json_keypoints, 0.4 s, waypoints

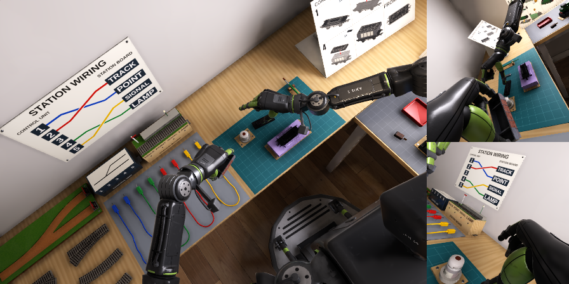R 535 24 850, 32 54 -78, 65 47 60, 54, tips 15 0 125, 15 94 126, 6 43 73, -10 40 65, -21 39 59. L 414 208 941, 7 -19 -98, -36 91 -20, 58, tips 15 4 124, 15 -93 127, 7 -45 63, -10 -43 56, -22 -42 51. Base. Camera 151 237 1825, 36 -4 -93, -51 -84 -16
{"right": {"points": [497.1, -41.7, 942.9, 511.3, 6.2, 827.7, 559.2, 40.9, 871.6], "thumb": [15.3, -0.1, 125.2], "index": [15.0, 93.7, 126.2], "middle": [6.1, 43.4, 73.3], "ring": [-9.7, 39.9, 65.5], "little": [-21.3, 39.4, 59.1]}, "left": {"points": [406.4, 230.6, 1058.8, 400.5, 243.3, 933.5, 428.4, 172.6, 949.0], "thumb": [15.0, 3.8, 124.5], "index": [15.0, -93.1, 126.5], "middle": [6.6, -44.7, 62.8], "ring": [-10.2, -42.6, 55.9], "little": [-22.1, -41.7, 50.6]}, "base": [0.0, 0.0, 0.000]}

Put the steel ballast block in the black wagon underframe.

{"right": {"points": [508.8, -62.7, 936.9, 516.4, -27.5, 817.6, 553.8, 16.2, 851.7], "thumb": [15.3, 5.8, 121.4], "index": [15.0, 89.9, 123.7], "middle": [6.1, 43.5, 73.4], "ring": [-9.9, 40.6, 65.7]}, "left": {"points": [406.4, 231.1, 1057.9, 403.0, 237.4, 933.9, 425.8, 179.5, 946.7], "thumb": [15.3, -6.3, 125.3], "index": [14.7, -84.8, 127.6], "ring": [-9.7, -41.4, 56.9], "little": [-21.6, -41.7, 50.9]}, "base": [0.1, 0.0, 0.000]}
